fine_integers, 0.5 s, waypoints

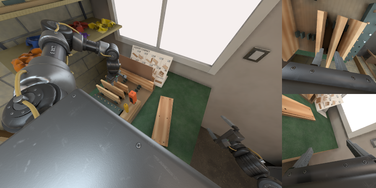R 509 -242 186, 74 57 -35, 47 -6 88, 110. L 418 514 174, -1 24 -97, -100 -2 1, 36. Base. Head 34 55. Camera 109 41 761, 47 32 -82, 56 -83 0
50876,-24224,18559,13752,19021,15588,11000,41820,51389,17443,-21160,20715,2673,3600,0,0,0,5910,9664

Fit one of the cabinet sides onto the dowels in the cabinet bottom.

50906,-24257,18496,13813,18999,15586,11000,40173,52444,17183,-21157,20686,2748,3600,6,0,2,5904,9664
